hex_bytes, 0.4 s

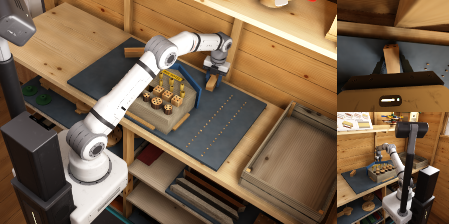R 304 1138 1325, 0 100 0, 91 0 -41, 42. Base. Camera 2049, 6 71 70, 100 -9 0

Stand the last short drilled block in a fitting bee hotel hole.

7FF7FD80A800800800FFF800800800
